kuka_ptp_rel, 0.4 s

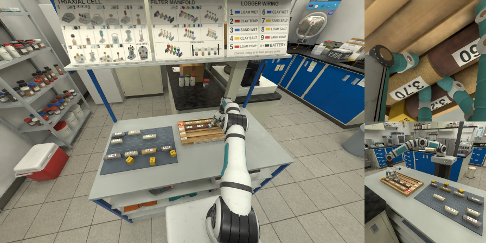R joints 24 68 45 2 62 -24, 750 -300 898, 9 -1 -100, 100 -1 9, 34, tips 0 -27 146, 90 -30 145, 14 19 146, -14 19 145, -89 -29 145. Torso joints 711. Base. Camera 26 169 1664, 72 -14 -68, -18 -98 0

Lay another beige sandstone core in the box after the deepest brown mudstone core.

PTP_REL {A1 -0.04, A2 0.09, A3 -0.34, A4 -0.01, A5 0.25, A6 0.06}
GRIP(36.0)
SET_thumb({thumb_x 0.0, thumb_y -25.9, thumb_z 14.0})
SET_middle({middle_x -0.4, middle_y 22.4, middle_z 9.4})
SET_ring({ring_x 0.6, ring_y 19.2, ring_z 7.4})
